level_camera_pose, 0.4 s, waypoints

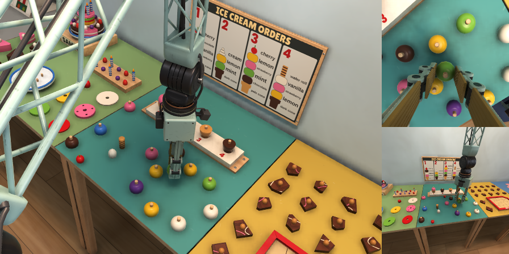R 23 823 718, 0 100 0, 8 0 -100, 42. Camera 883, 6 67 74, 100 -9 0
R506706430500600500508500400042

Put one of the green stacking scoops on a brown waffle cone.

R510695469500600500508500400032
